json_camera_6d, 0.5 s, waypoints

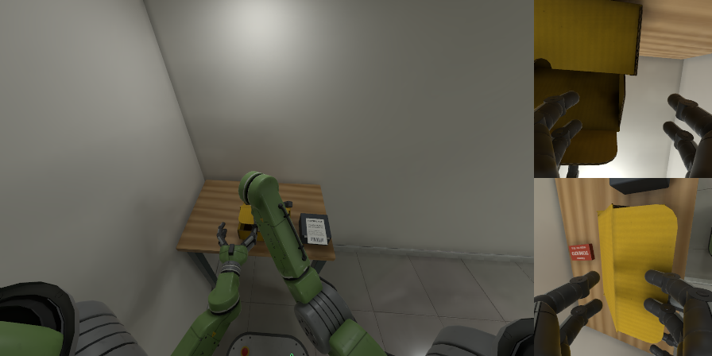R -11 116 651, 3 35 94, -7 94 -34, 50, tips 18 -33 147, 18 33 147, -18 33 146, -18 -33 146. L -109 194 687, 2 -56 83, -100 3 4, 99, tips 18 58 146, 18 -57 147, -18 -58 147, -18 58 147. Base. Camera 1604, 0 -72 -70
{"right": {"position": [-0.011, 0.116, 0.651], "rotation": [0.997, 0.052, -0.053, -0.067, 0.936, -0.345], "gripper": 0.050, "thumb": [0.018, -0.033, 0.147], "index": [0.018, 0.033, 0.147], "middle": [-0.018, 0.033, 0.146], "ring": [-0.018, -0.033, 0.146]}, "left": {"position": [-0.109, 0.194, 0.687], "rotation": [0.047, 0.826, 0.562, -0.999, 0.029, 0.041], "gripper": 0.099, "thumb": [0.018, 0.058, 0.146], "index": [0.018, -0.057, 0.147], "middle": [-0.018, -0.058, 0.147], "ring": [-0.018, 0.058, 0.147]}, "base": [0.000, 0.000, 0.000]}

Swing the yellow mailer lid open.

{"right": {"position": [-0.011, 0.116, 0.650], "rotation": [0.997, 0.052, -0.052, -0.067, 0.937, -0.344], "gripper": 0.050, "thumb": [0.018, -0.033, 0.147], "index": [0.018, 0.033, 0.147], "middle": [-0.018, 0.033, 0.146], "ring": [-0.018, -0.033, 0.146]}, "left": {"position": [-0.164, 0.175, 0.714], "rotation": [0.048, 0.825, 0.563, -0.999, 0.030, 0.041], "gripper": 0.100, "thumb": [0.018, 0.058, 0.146], "index": [0.018, -0.058, 0.147], "middle": [-0.018, -0.058, 0.147], "ring": [-0.018, 0.059, 0.147]}, "base": [0.000, 0.000, 0.000]}
